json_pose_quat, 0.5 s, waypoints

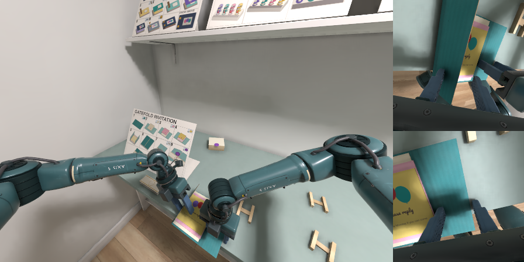R 329 -70 14, -2 -3 -100, -52 -85 4, 50. L 388 43 61, -24 -40 -88, -46 -76 47, 50. Base. Camera 119 0 533, 87 0 -50, 0 -100 0
{"right": {"position": [0.329, -0.070, 0.014], "rotation": [0.017, 0.962, -0.272, -0.003], "gripper": 0.050}, "left": {"position": [0.388, 0.043, 0.061], "rotation": [0.232, 0.935, -0.262, -0.063], "gripper": 0.050}, "base": [0.000, 0.000, 0.000]}

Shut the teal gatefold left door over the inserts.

{"right": {"position": [0.327, -0.070, 0.007], "rotation": [0.024, 0.963, -0.269, -0.011]}, "left": {"position": [0.385, 0.032, 0.037], "rotation": [0.235, 0.934, -0.262, -0.062], "gripper": 0.022}}
